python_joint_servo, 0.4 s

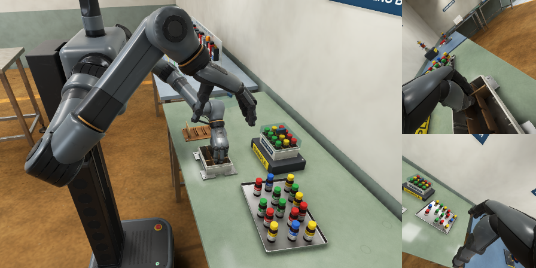R joints -16 75 57 127 88 -97 21, 402 -455 490, 0 0 -100, 100 0 0, 96, tips 17 -13 122, 29 106 123, 6 107 125, -18 107 121. L joints 39 31 -66 100 61 -46 -18, 460 -79 54, -2 -7 -100, -13 99 -7, 0, tips 16 -38 123, 24 -53 124, 6 -54 124, -14 -43 56. Torso joints 807. Base. Camera 298 -980 797, 9 83 -56, 99 -11 -1
right.servo_j([-0.271, 1.310, 0.991, 2.211, 1.535, -1.700, 0.371])
right.gripper.move(0.096)
right.move_thumb(0.017, -0.013, 0.122)
right.move_index(0.029, 0.106, 0.123)
right.move_middle(0.006, 0.107, 0.125)
right.move_ring(-0.018, 0.107, 0.121)
left.servo_j([0.680, 0.548, -1.158, 1.737, 1.063, -0.810, -0.311])
left.gripper.move(0.000)
left.move_thumb(0.016, -0.038, 0.123)
left.move_index(0.024, -0.053, 0.124)
left.move_middle(0.006, -0.054, 0.124)
left.move_ring(-0.014, -0.043, 0.056)
torso.move(0.807)
base.move(0.000, 0.000, 0.000)

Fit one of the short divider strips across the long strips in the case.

left.servo_j([0.679, 0.549, -1.158, 1.735, 1.065, -0.808, -0.316])
left.move_thumb(0.016, -0.037, 0.123)
left.move_ring(-0.013, -0.043, 0.056)
